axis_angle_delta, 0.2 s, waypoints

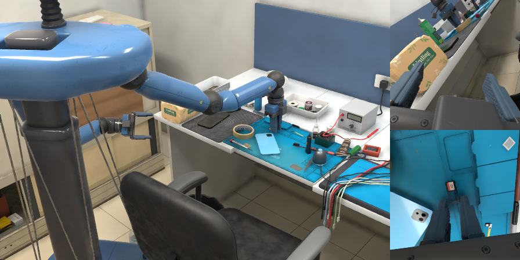R 487 -697 771, -2 -4 -100, 83 -56 1, 19. L 468 -134 760, 7 -100 2, -64 -6 -77, 94. Base. Camera -1325 -737 1774, 85 19 -49, 19 -98 -4

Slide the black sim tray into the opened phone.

right position: 0.0 0.0 -0.4; rotation: 0.49 0.79 0.37 0.5
left position: 0.0 0.0 0.0; rotation: 0.80 -0.32 -0.51 0.2
base: 0.0 0.0 0.0
